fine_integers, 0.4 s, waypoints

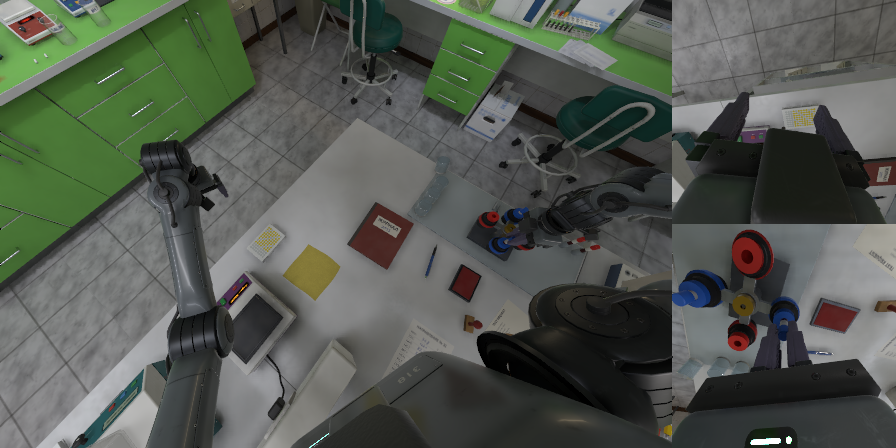R 112 -597 165, 0 0 -100, -77 64 0, 14. L 662 145 228, 14 10 -99, 4 -99 -10, 94. Camera 208 -28 814, 31 -18 -93, -50 -86 0
11230,-59715,16546,-13403,28374,59,1425,66233,14539,22792,-30325,-478,-2140,9400

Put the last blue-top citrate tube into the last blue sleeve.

11169,-59732,14894,-13402,28381,25,2825,66240,14542,22795,-30325,-478,-2140,9400
